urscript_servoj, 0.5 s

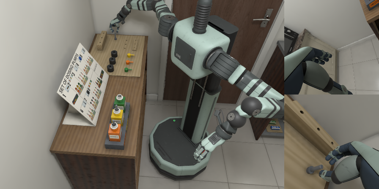R joints 96 121 73 62 41 -9 -98, 129 -780 87, 0 0 -100, 70 -72 0, 23, tips 13 21 105, 19 57 106, 5 57 105, -8 34 55. L joints 128 112 76 132 80 7 -74, 340 417 193, 1 0 -100, -100 6 -1, 81, tips 13 10 103, 18 -89 104, 3 -89 105, -11 -90 102. Torso joints 776. Base. Camera 831 685 1067, -38 -57 -73, -84 55 0
servoj([1.6759, 2.1118, 1.2723, 1.0876, 0.7211, -0.1607, -1.7151]) # right
rq_move(182) # right
set_thumb([0.013, 0.021, 0.105]) # right
set_index([0.019, 0.057, 0.106]) # right
set_middle([0.005, 0.057, 0.105]) # right
set_ring([-0.008, 0.034, 0.055]) # right
servoj([2.2350, 1.9631, 1.3306, 2.3064, 1.3892, 0.1247, -1.2900]) # left
rq_move(0) # left
set_thumb([0.013, 0.010, 0.103]) # left
set_index([0.018, -0.089, 0.104]) # left
set_middle([0.003, -0.089, 0.105]) # left
set_ring([-0.011, -0.090, 0.102]) # left
set_torso([0.776])
set_base([0.000, 0.000, 0.0000])

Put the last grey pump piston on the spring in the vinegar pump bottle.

servoj([1.6811, 2.1191, 1.2651, 1.1023, 0.7162, -0.1522, -1.7118]) # right
set_base([0.000, 0.000, 0.0002])
